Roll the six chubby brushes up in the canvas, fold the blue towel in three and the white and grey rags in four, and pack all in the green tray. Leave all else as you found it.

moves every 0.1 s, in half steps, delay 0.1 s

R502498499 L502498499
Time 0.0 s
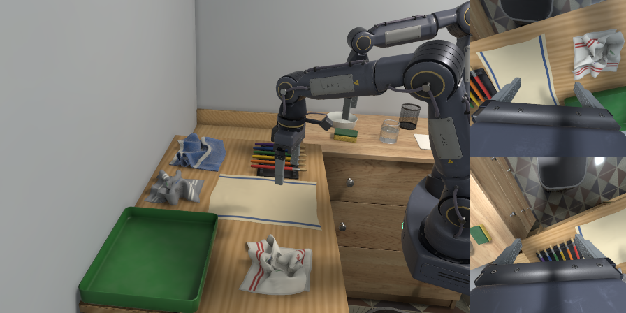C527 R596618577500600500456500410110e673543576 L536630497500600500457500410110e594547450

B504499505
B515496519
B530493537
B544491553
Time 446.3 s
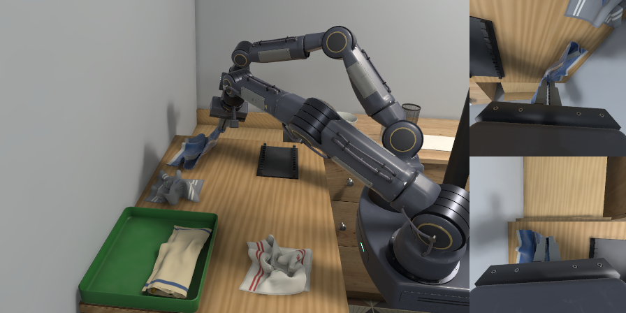C527 R499630626480592535598522498005e581562576 L492630574478582553403479492004e547586477

R523430494499504519500 L520428490499508521500
R519430495501504520500 L518430491499508521500
R517428493501504520500 L516430491498506521500
R519430493501504520500 L516428491497506519500
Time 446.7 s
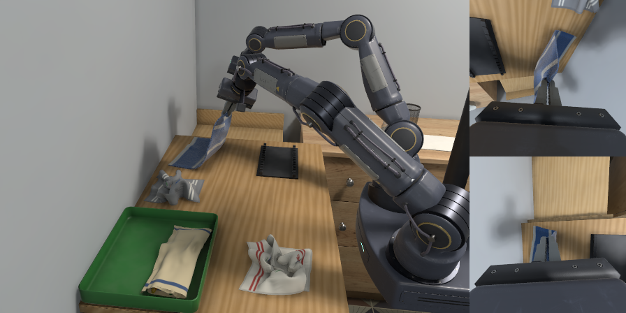C527 R504616624468588536593536495004e593553574 L496616573468578554407464497004e552575472

R517428493501504520500 L516428491497506519500
R517426493501502520500 L518426491498506521500
R516426491502502522497 L518428491500506523500
R518428491502504522500 L516428489500506523500
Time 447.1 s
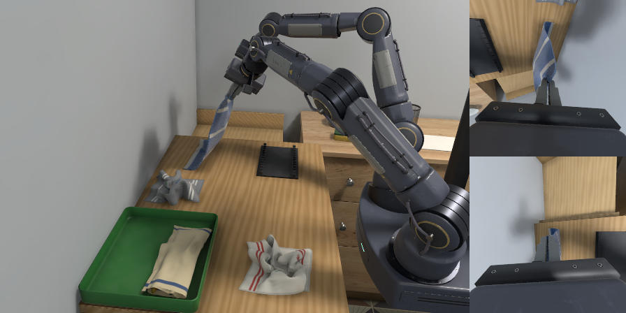C527 R507601623457582537587549493003e603548572 L499601572460574554413451501003e557567470

R515426488502504522500 L515428486498506521500
R515428488499504519500 L515428486497506519500
R513436488498504517500 L512436484496506518500
R511444487498504517500 L510446485498506517500
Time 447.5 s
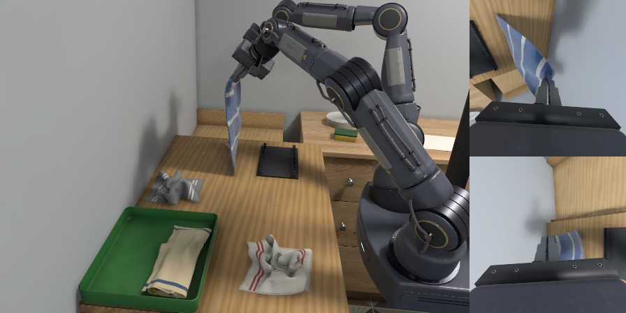C527 R510586621445574539578562490003e615544569 L502585569451567555422438506003e563559466

R507458488499504513500 L507460488499504513500
R504472493500502508500 L506472490498502509500
hold
R502496499
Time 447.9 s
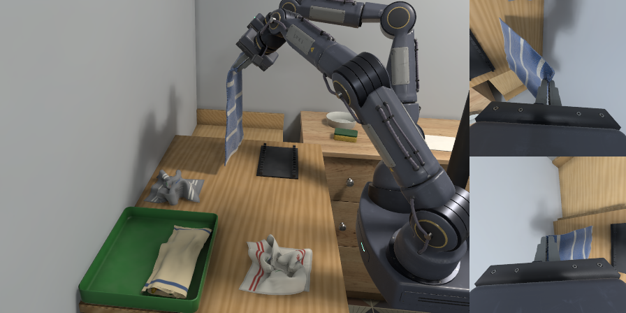C527 R511580619441571539574567489003e618543568 L503579568448564556426433509003e565557465

L501498496
hold
hold
hold
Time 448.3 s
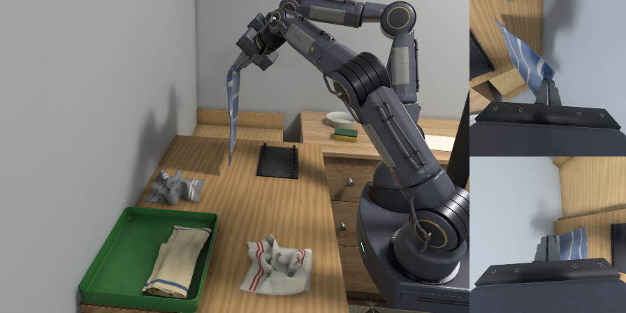C527 R511580620441571539574567489003e618543568 L503579568448564556426433508003e565557464

hold
hold
hold
hold
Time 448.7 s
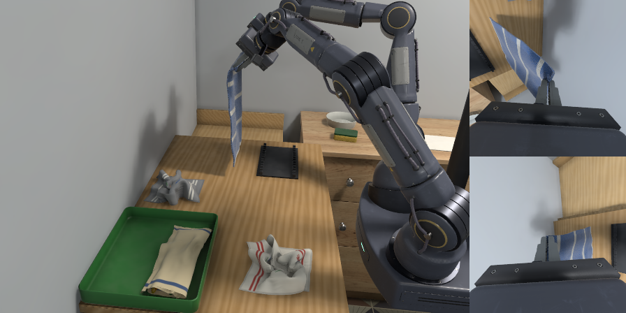C527 R511580620441571539574567489003e618543568 L503579568448565556426433508003e565557464

hold
hold
hold
hold
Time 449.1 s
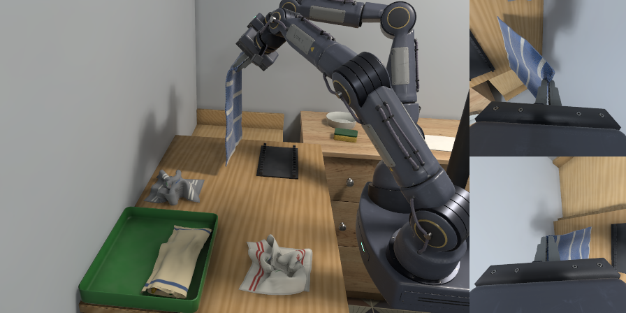C527 R511580620441571539574567489003e618543568 L503579568448565556426433508003e565557464

hold
hold
hold
hold
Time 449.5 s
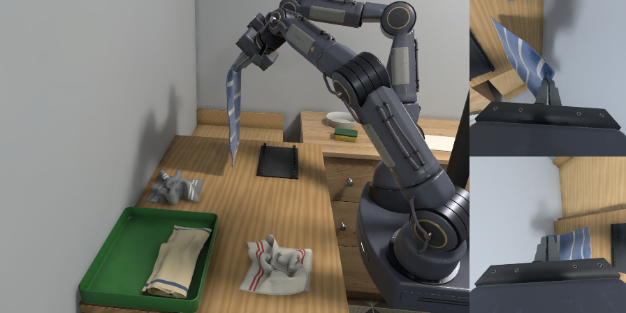C527 R511580620441571539574567489003e618543568 L503579568448565556426433508003e565557464

hold
hold
hold
hold
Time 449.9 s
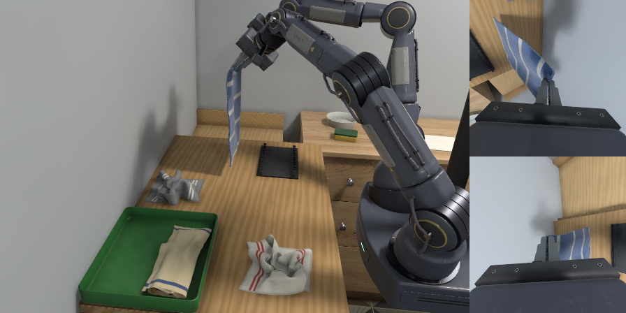C527 R511580620441571539574567489003e618543568 L503579568448565556426433508003e565557464

hold
hold
hold
hold
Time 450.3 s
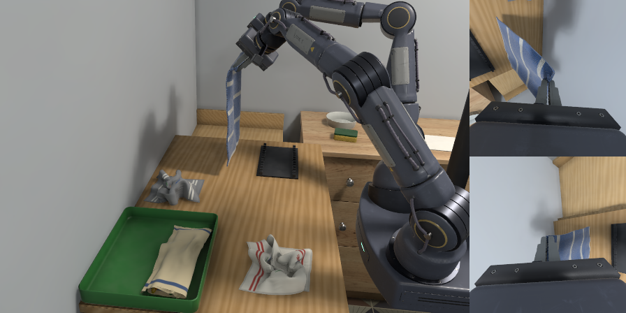C527 R511580620441571539574567489003e618543568 L503579568448565556426433508003e565557464

hold
hold
hold
hold
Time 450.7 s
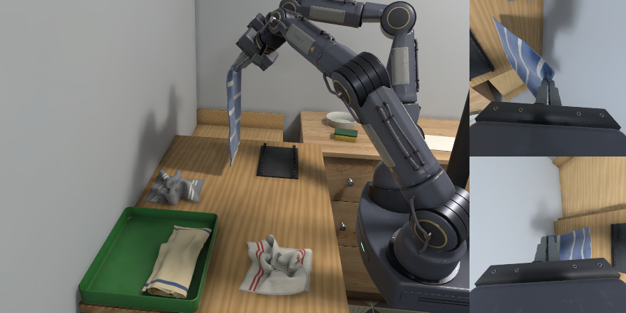C527 R511580620441571539574567489003e618543568 L503579568448565556426433508003e565557464

hold
hold
hold
hold
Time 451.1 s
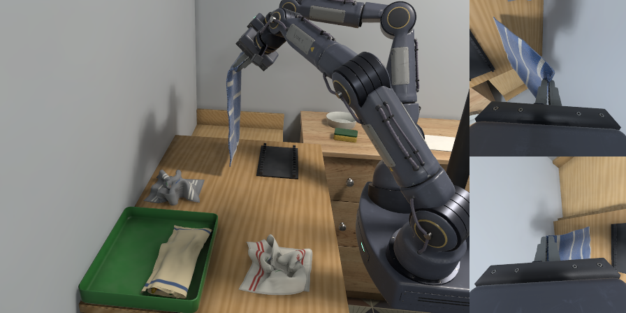C527 R511580620441571539574567489003e618543568 L503579568448565556426433508003e565557464

hold
hold
hold
hold
hold
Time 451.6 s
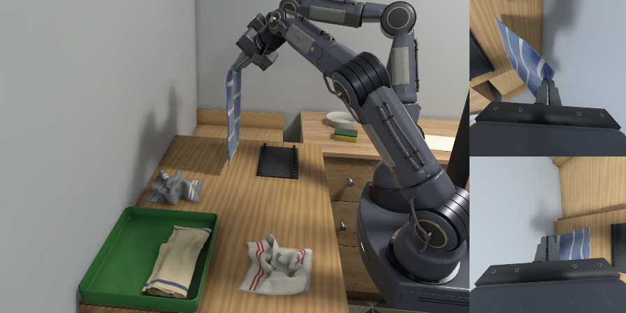C527 R511580620441571539574567489003e618543568 L503579568448565556426433508003e565557464

hold
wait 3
R501498489 L501498489
R499498482 L499498480
R495496466 L494496464
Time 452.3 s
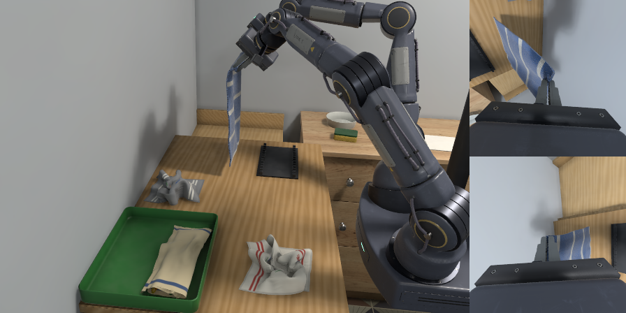C527 R511580619441571539573567489003e618543567 L503580567448565556426433508003e565556463

R491496451 L493498450498500501500
R487496437 L489498437496498501500e495488450
R487498431 L487498429496498501500
R486498427 L485498423496498501500
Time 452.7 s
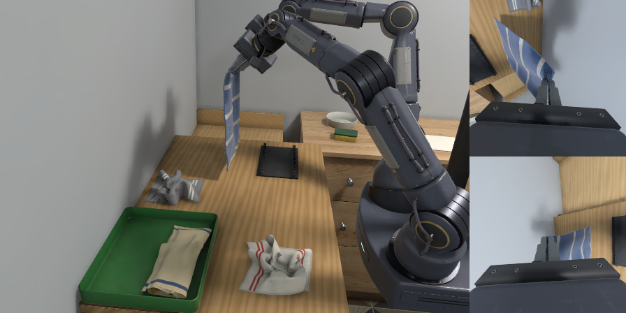C527 R508580608441571539573567489003e619543566 L501579557447565555426433509003e565554453

R486498425 L486498425496500501500
R486496425 L486498425496498501500
R486498425 L486498425496498499500
R484498428 L486498427496498499500
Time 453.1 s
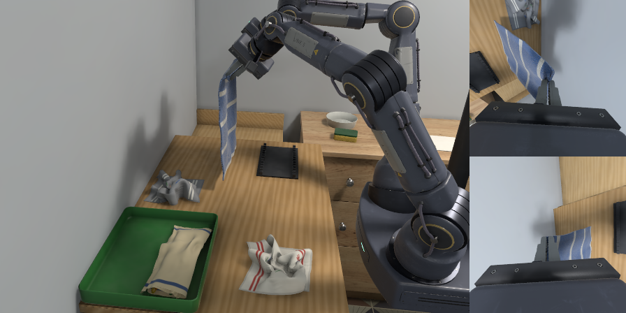C527 R505580595441571539573567489003e618543565 L497579543447566553427433509003e566551444

R483500430 L484498428496500501500
R484500432 L483500430496498501500
R482500434500500500500 L480500435496498499500
R480502441499500498500 L480502441496496499500
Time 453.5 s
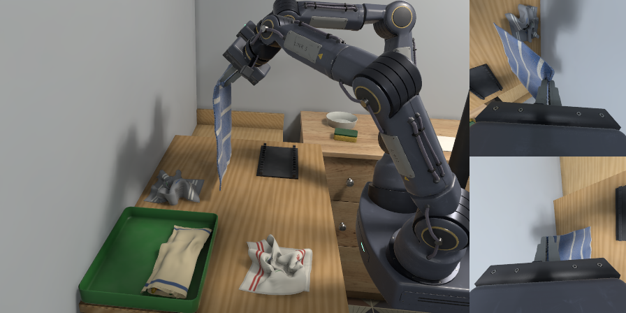C527 R501580580441571539573567489003e614543564 L493579529446567551426433510003e568550434

R477504444 L478502444494496500500
R477502446 L478504444
R479502446501500498500 L478502444496498499500
R478502444 L478502442496496499500
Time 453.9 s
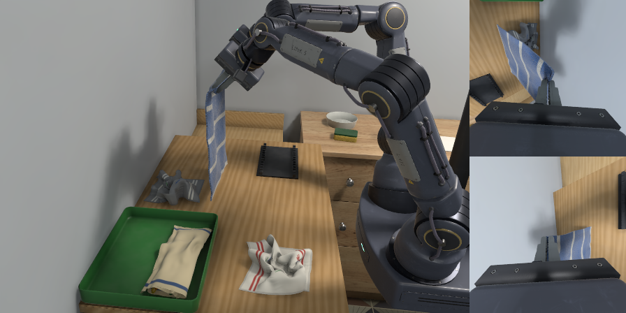C527 R495581567442572539574566489003e605543560 L488581516446569547426434511003e569550427

R479504446 L478502444496496499500
R481506445500500500500 L480506443496496499500
R484508448499500498500 L483510446496496499500
R495516460499500496500 L495516460495498497500
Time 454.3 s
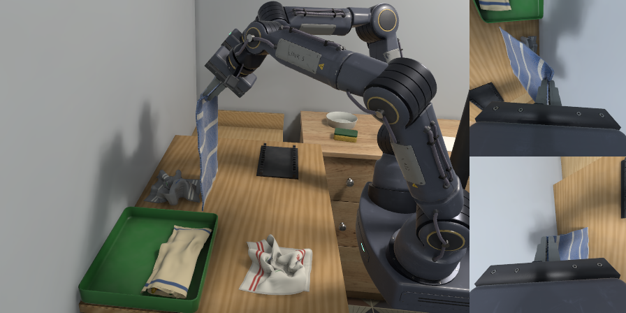C527 R491582557443572539575565489003e599544557 L483582506445571544425435511003e569550423

R508524475 L509524473497500497500
R519528487499500496500 L521528484499500496500
R526526495499500496500 L525528491499500496500
R530526496498500494500 L529526494498500494500
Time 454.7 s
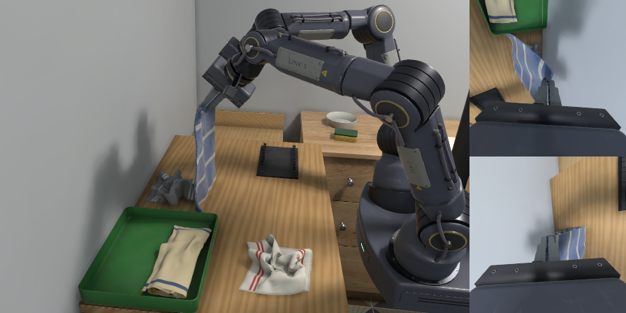C527 R491587551445574539577563489003e597544555 L484586499447573543423437511003e571549419

R536528496500500492500 L536528494498500492500
R540526495500502492500 L540526493498500492500
R544524494500502492500 L542524493498500492500
R542526495500500492500 L542524495498500492500
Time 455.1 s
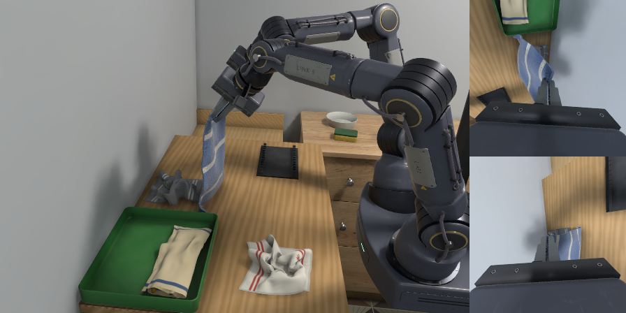C527 R499593549449577538580558488003e602543557 L492593498451576542420441512003e576548417

R542526495498500492500 L542524495497500490500
R545530496497500490500 L546530494497500490500
R548536495499500488500 L547536491499500488500
R550540495499500488500 L550540493499500488500
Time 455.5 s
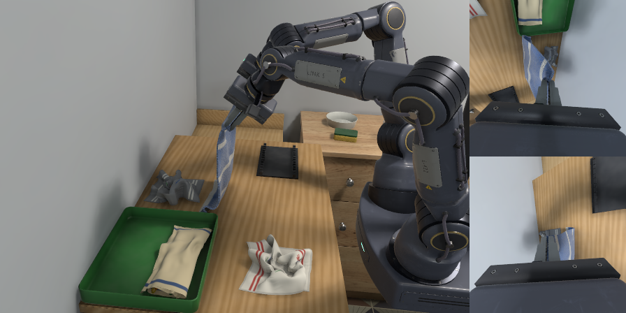C527 R508599548454581537584553488003e606542558 L500599497455580541416447512003e580546415

R548540493499500488500 L548540493497500488500
R548540495499500488500 L550540493497500488500
R548542493499500488500 L547542491499500488500
R548542493499500488500 L547542491499500488500
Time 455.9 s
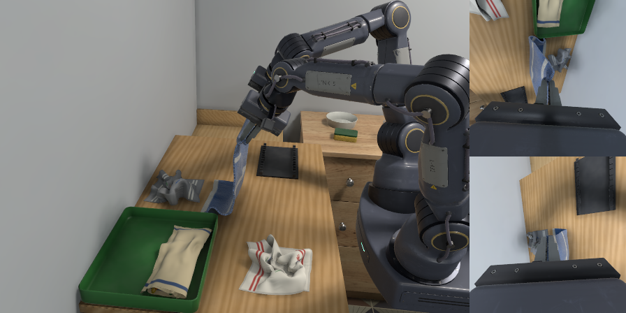C527 R516607547460584537587547488003e609542559 L509607495461583540413453513003e582546414

R548540493499500488500 L548542493497500488500
R548540495499502488500 L548540493497500488500
R548540495499502488500 L548540493499500488500
R546540494498500486500 L547540491499500488500
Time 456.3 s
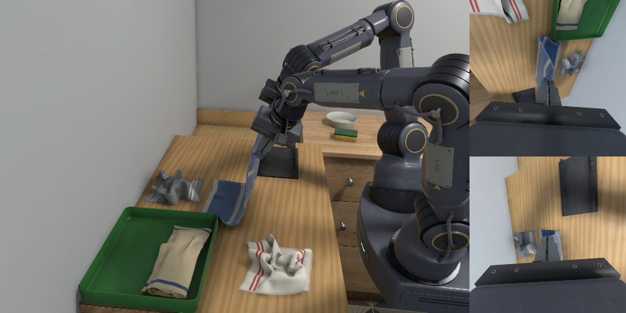C527 R526616546467587536591539487003e611542560 L518616494468586539409461513003e585545413

R546540494498500486500 L546540494496500486500
R545542496498500486500 L544540494496500486500
R545540496499500488500 L544540494498500486500
R542538495499500488500 L544540492498500486500
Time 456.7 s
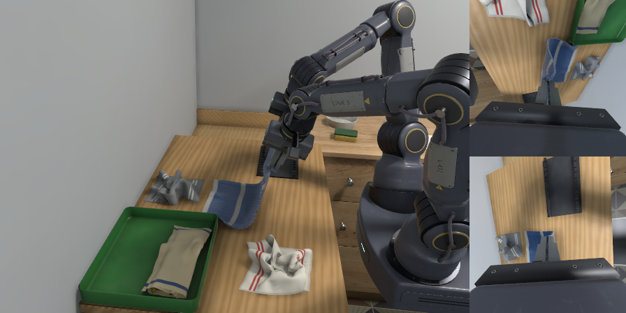C527 R535625544476591535594531486003e612542560 L528624493476589538406469514003e586545412

R544540494498500486500 L544540492498500486500
R542540495498500486500 L542540493496500486500
R542540495498500486500 L542540495498500486500
R542540495498500486500 L544540494498500486500
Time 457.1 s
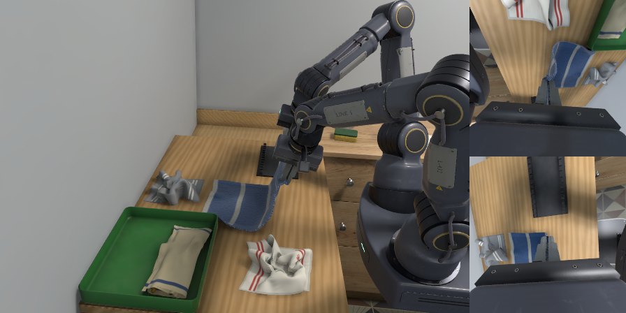C527 R544633543484593533597522486003e611542560 L536633491485592537403478514003e585545412

R542538495498500486500 L542538493499500488500
R538534496499500488500 L538534494497500488500
R532530495497500490500 L534528495497500490500
R524520498498500494500 L524520496498502492500
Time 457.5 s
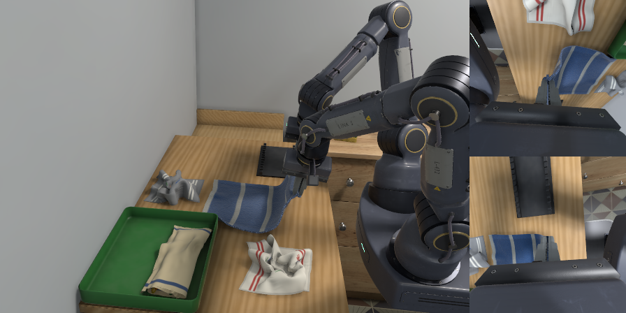C527 R552641542493594532598512486003e609542560 L544641490493593536402487514003e583546412

R516512500499500496500 L514512498
L508506498499500498500
L504500499
R502500499
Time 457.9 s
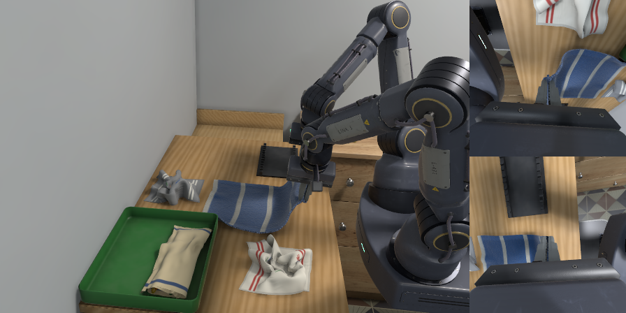C527 R555645541496595531599509486003e609542560 L547644490496594535401491514003e582546413

hold
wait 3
R502494501 L504496499
R504490501 L504490501
R507482502 L506482500
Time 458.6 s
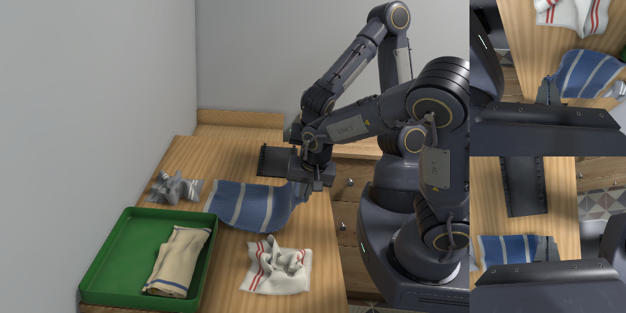C527 R555644541496595531599509486003e609542560 L548644490496594535401491514003e583546412

R507474504 L507474502
R507466504 L509468502
R509462504 L509462504
R512462505 L509460504
